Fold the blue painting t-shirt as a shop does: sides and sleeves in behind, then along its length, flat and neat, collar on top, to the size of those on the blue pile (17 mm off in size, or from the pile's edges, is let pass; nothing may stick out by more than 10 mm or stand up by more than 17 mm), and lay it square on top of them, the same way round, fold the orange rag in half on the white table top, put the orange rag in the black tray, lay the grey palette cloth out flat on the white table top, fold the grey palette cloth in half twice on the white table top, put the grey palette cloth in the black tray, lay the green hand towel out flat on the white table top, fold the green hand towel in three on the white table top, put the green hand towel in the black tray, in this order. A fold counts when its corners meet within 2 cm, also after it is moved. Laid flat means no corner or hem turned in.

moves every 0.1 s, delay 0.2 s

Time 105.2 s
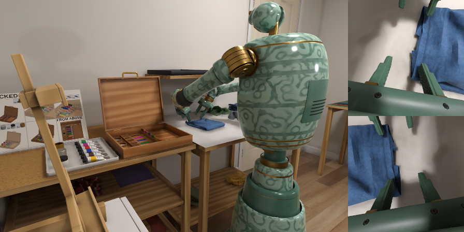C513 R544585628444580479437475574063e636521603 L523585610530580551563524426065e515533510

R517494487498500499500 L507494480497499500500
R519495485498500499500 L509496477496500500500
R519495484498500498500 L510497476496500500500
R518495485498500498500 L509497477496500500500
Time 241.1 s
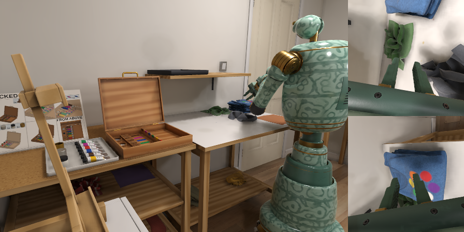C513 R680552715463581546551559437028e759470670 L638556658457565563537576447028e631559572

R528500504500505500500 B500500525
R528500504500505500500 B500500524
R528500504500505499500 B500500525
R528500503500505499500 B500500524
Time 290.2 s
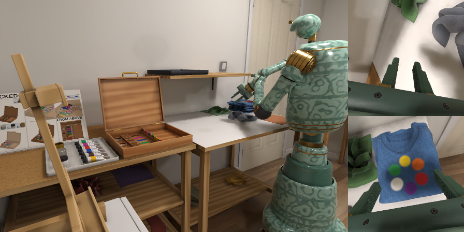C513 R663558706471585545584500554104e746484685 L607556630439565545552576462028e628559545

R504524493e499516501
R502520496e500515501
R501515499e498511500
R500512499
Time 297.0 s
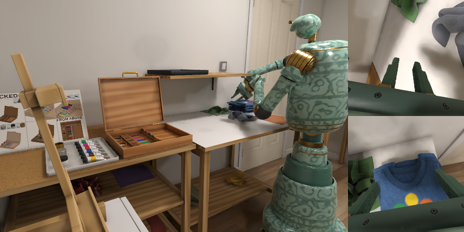C513 R649558728471585545584500555109e731487686 L607556630439565545552576462028e628559545

hold
R500499500
hold
R500500501500500500460
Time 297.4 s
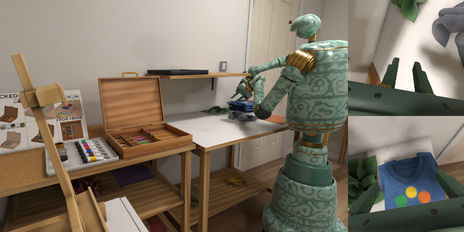C513 R651552725471585545584500555109e734484685 L607556630439565545552576462028e628559545

R502506509499500499460
R504512517497500499460
R504515521497500498460
R504515522497500498460
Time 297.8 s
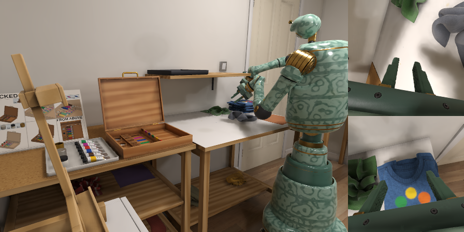C513 R651553727472585544584500555068e734484685 L607556630439565545552576462028e628559545

R505514521497500498472
R505514522497500498500
R505515522497500498500
R505515522497501498500
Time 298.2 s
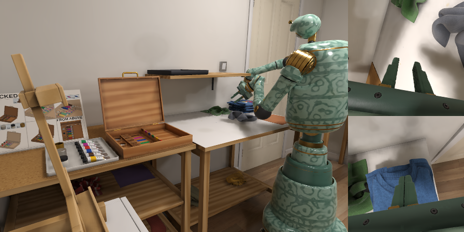C513 R652560736474588540584500555000e730488686 L607556630439565545552576462028e628559545

R504514522498501498500
R504514520498500498500
R503513513
R501511504
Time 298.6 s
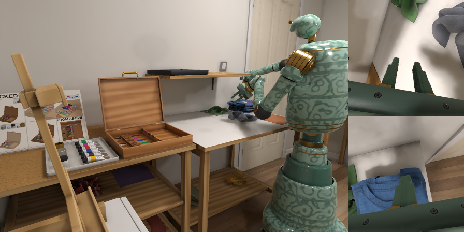C513 R654566746477591535584500554000e722495685 L607556630439565545552576462028e628559545

R501509500
R500509500
R500510500
R500510500
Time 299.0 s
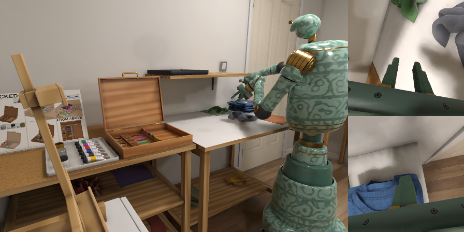C513 R655571749478591534584500554000e718499684 L607556630439565545552576462028e628559545

R500509501
R501509501
R501506500
hold
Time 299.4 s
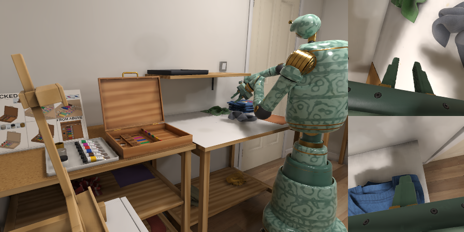C513 R655576749478591534584500554000e716502683 L607556630439565545552576462028e628559545

hold
hold
hold
R501501498
R502501497
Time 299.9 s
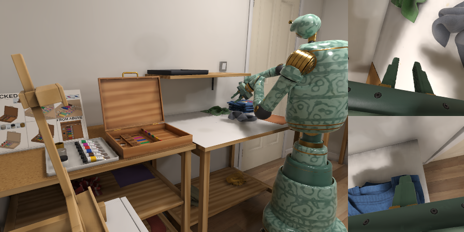C513 R655577750478591535584500554000e716503683 L607556630439565545552576462028e628559545

R502501496e503495501
R502501496
R503501495
R503501496
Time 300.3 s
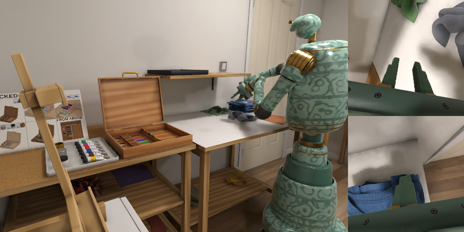C513 R655577749478591535584500554000e717502683 L607556630439565545552576462028e628559545

R503501496
R502500496
R502495497
R501491499
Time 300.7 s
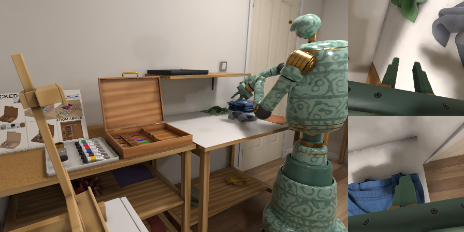C513 R656577747478591535584500554000e719501684 L607556630439565545552576462028e628559545

R500488500
R500487499
R500487500
R499486499
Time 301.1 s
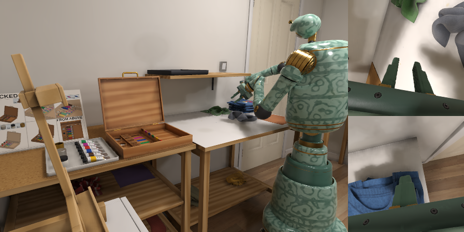C513 R656574747478591535584500554000e720499684 L607556630439565545552576462028e628559545

R498484492501500501500
R498480485502500502500
R498479481503500502500
R497479481503500502500e514483502
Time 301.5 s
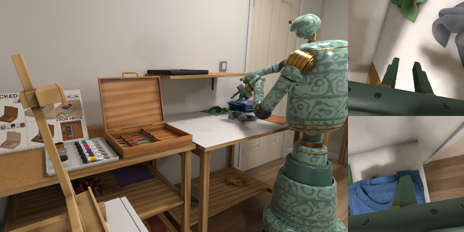C513 R656567745477591536584500554000e723495685 L607556630439565545552576462028e628559545

R496480482502500502500e513483500
R496479482502500502500
R497479481503500502500
R498481483503500501500
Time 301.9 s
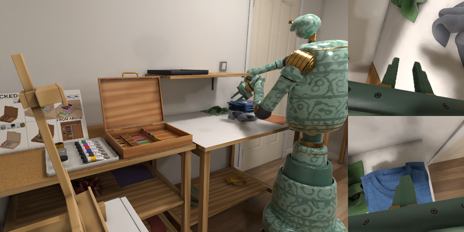C513 R654558737474588539584500554000e730488686 L607556630439565545552576462028e628559545

R498488489
R499495496
hold
hold
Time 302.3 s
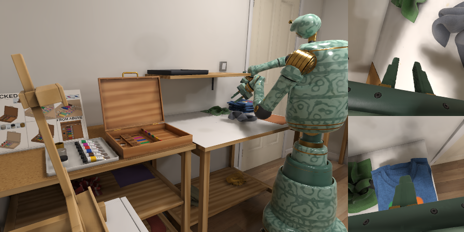C513 R653552731473586542584499554000e734484685 L607556630439565545552576462028e628559545

R504509507499500500500
R507519514
R509524518499500499500
R509523518499500499500
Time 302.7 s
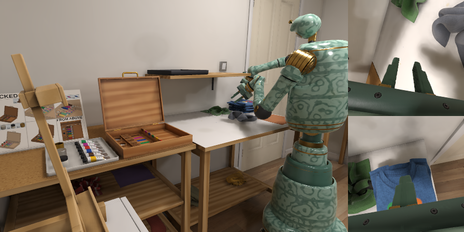C513 R654554733473587542584500554000e734485685 L607556629439565545552576462028e628559545

R509523517499500499500
R508522515
R506517510
R503512504500500500500
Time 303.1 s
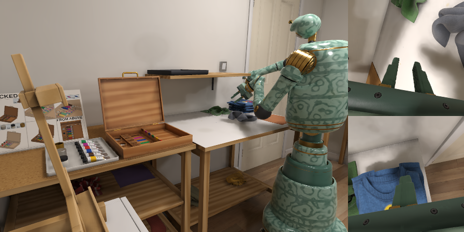C513 R658565741475588540584500554000e732490686 L607556630439565545552576462028e628559545

R501510500
R500510499
R501510500
R501510500e496502500
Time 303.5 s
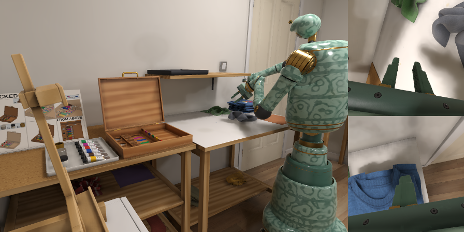C513 R659571743475588540584500554000e730494686 L607556630439565545552576462028e628559545

R501510500
R500509500
hold
hold
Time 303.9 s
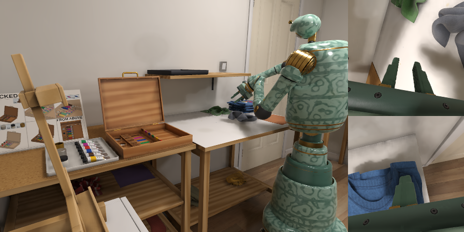C513 R659575743475588540584500554000e729496685 L607556630439565545552576462028e628559545

R501501500
hold
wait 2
R500493500
R500485500
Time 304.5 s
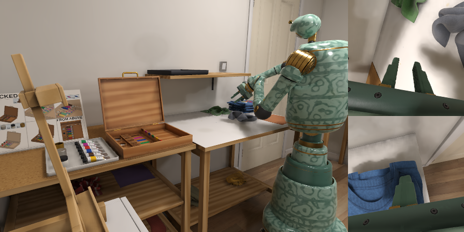C513 R659576743475588540584500554000e728496685 L607556630439565545552576462028e628559545

R500481499
R500480498
R499480491
R498478483500500501500
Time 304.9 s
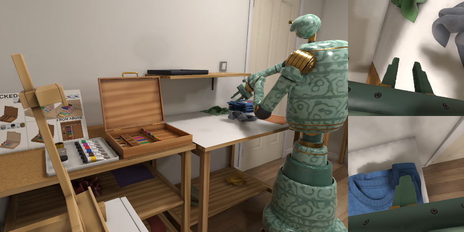C513 R659570743475588540584500554000e730494686 L607556630439565545552576462028e628559545

R498477479501500501500
R498477479
R498478479501500500500e509485499
R498479479
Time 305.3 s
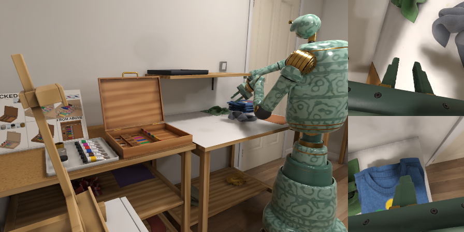C513 R658561736474587541584500554000e735489686 L607556630439565545552576462028e628559545

R498478479501500501500
R498480480
R498487487
hold
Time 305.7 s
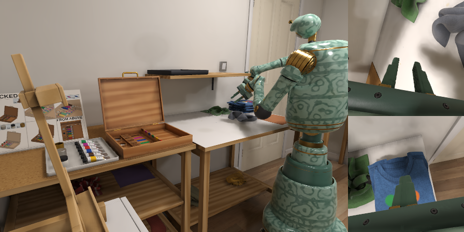C513 R658552727473586542584500554000e739484685 L607556630439565545552576462028e628559545

hold
hold
hold
B495497494
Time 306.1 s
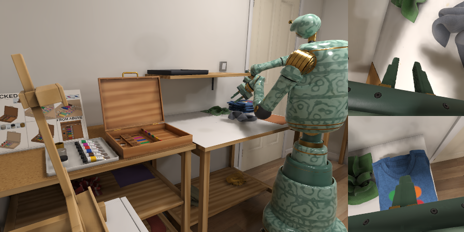C513 R657549725473587542584500554000e740482685 L607556630439565545552576462028e628559545

B487493482
B477488470
B469483459
B462480452
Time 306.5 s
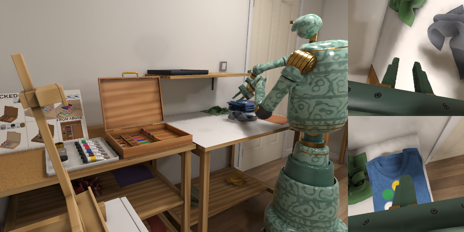C513 R666550726475587543586499551000e745482684 L613556632440565547551576460028e631559546

B458478446
B457478445
B459479447
B462481450
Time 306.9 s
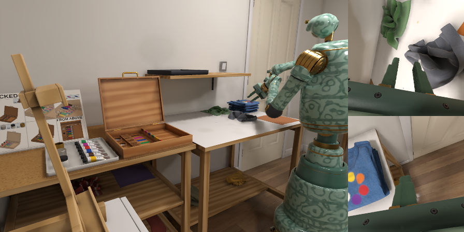C513 R711550725481587546592500538000e780482673 L645556640448565556544576453028e647559552

B468483457
B476487468
B485492481
B494496492
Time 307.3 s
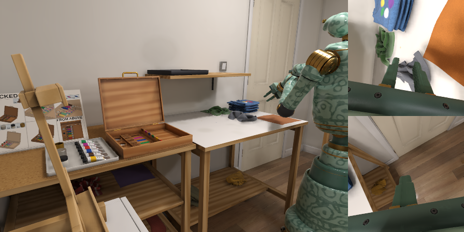C513 R752549718487586549597500525000e815482656 L675555644456564562537577447028e666559556

hold
hold
hold
hold
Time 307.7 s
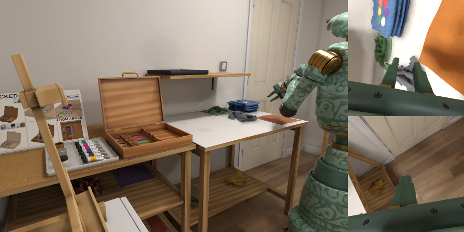C513 R758550717489587549597500523000e823482651 L679556644457565563536576446028e670559557

Le496498501
Le482492506
Le469484512
Le463477515
